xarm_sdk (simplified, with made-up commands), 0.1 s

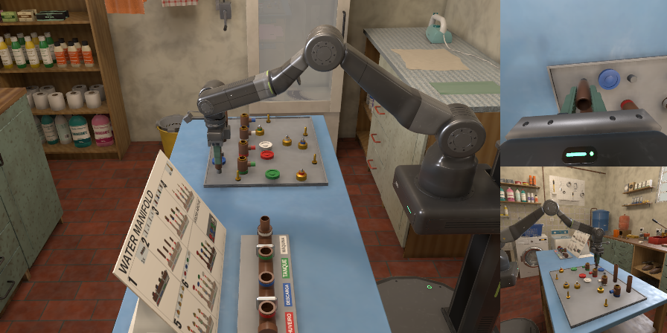R 742 -164 65, 0 0 -100, 0 -100 0, 24. Base. Camera 602 1077 791, 2 -85 -52, -100 -1 -3
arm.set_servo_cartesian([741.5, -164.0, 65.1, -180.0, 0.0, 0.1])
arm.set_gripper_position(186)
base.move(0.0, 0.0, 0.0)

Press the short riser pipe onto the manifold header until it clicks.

arm.set_servo_cartesian([737.6, -148.2, 94.2, -180.0, 0.1, 0.1])
arm.set_gripper_position(0)
